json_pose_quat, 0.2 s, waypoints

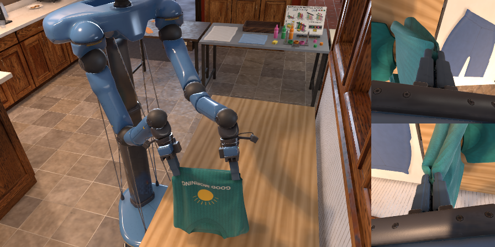R 590 -206 1194, 44 -2 -90, -56 77 -29, 8. L 764 -64 1194, 41 -19 -89, 54 -74 40, 8. Base. Camera 1269 -726 2034, -62 53 -58, 67 74 -4
{"right": {"position": [0.590, -0.206, 1.194], "rotation": [0.208, -0.326, 0.919, -0.082], "gripper": 0.008}, "left": {"position": [0.764, -0.064, 1.194], "rotation": [0.161, 0.918, 0.322, 0.168], "gripper": 0.008}, "base": [0.000, 0.000, 0.000]}

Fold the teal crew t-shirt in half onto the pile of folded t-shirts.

{"right": {"position": [0.590, -0.204, 1.194], "rotation": [0.191, -0.323, 0.921, -0.103], "gripper": 0.007}, "left": {"position": [0.764, -0.063, 1.193], "rotation": [0.170, 0.918, 0.322, 0.155], "gripper": 0.007}}
